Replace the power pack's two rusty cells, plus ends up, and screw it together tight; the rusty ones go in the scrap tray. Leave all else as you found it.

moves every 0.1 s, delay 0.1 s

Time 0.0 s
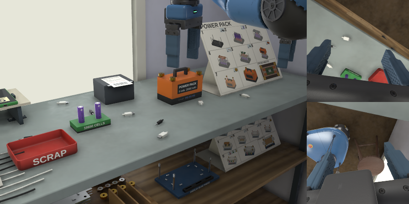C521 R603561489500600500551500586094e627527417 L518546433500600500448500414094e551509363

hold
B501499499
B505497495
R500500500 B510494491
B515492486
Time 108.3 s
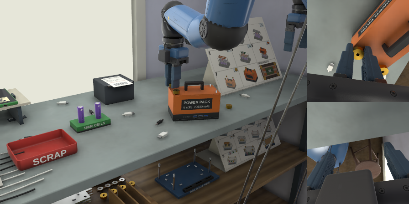C521 R635561546500600500579500561094e631527470 L516582496500600500577500436020e538524419

L501500499500441500500
L501500499500455500500
L501500499500479500500
hold
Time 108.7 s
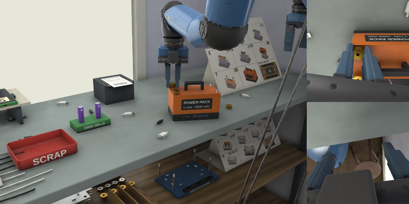C521 R635561546500600500579500561094e631527470 L516582496500600500600500504020e538524419

hold
L501500499500501500510
hold
hold
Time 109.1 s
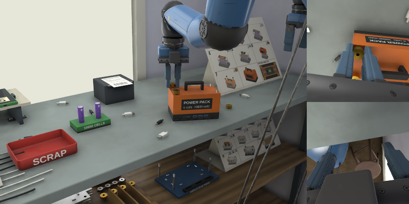C521 R635561546500600500579500561094e631527470 L516582496500600500600500506020e538524419

hold
L500499500500504500500
L500500500500525500500
L499500500500547500500
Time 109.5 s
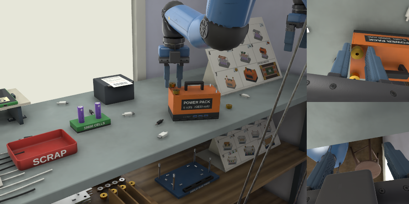C521 R635561546500600500579500561094e631527470 L516582495500600500600500498030e538524418

L500500500500556500500
L500499500500558500500
L500500500500558500500
L500500500500558500500
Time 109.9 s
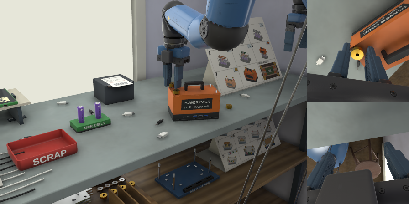C521 R635561546500600500579500561094e631527470 L516582495500600500564500423030e538524418

L500500500500559500500
L500500500500559500500
L500500499499558500500
L500499499499558500500
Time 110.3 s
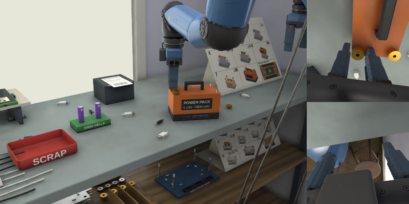C521 R635561546500600500579500561094e631527470 L516582496500600500479500402030e538524418

L500499500500558500500
L500500500500558500500
L500500500500558500500
L500500500500558499500
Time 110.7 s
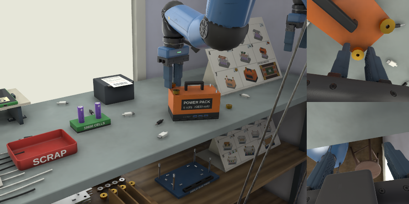C521 R635561546500600500579500561094e631527470 L516582495500600500411500455030e538524418

L500500500500558500500
L500499500500558500500
L500499500500558500500
L500500500500558500500
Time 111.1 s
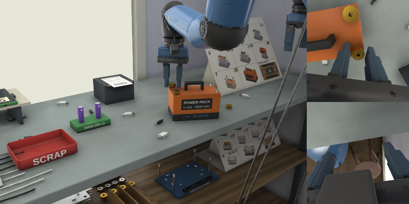C521 R635561546500600500579500561094e631527470 L516582495500600500409500542030e538524419

L500500500500558500500
L500500500500558500500
L500500500500558500500
L500499500500558500500
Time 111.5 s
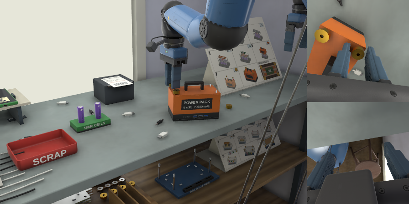C521 R635561546500600500579500561094e631527470 L516582495500600500476500597030e538524419

L500499500500558500500
L500500500500558500500
L500500500500558500500
L500499500500554500500
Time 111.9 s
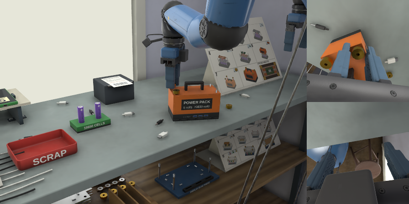C521 R635561546500600500579500561094e631527470 L516582495500600500560500580030e538524419

L500499500500534500500
hold
hold
hold
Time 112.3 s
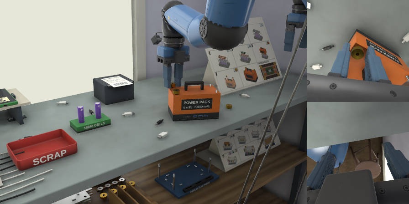C521 R635561546500600500579500561094e631527470 L516582496500600500587500549030e538524419

L500500499500500500482
hold
L500500500
hold
hold
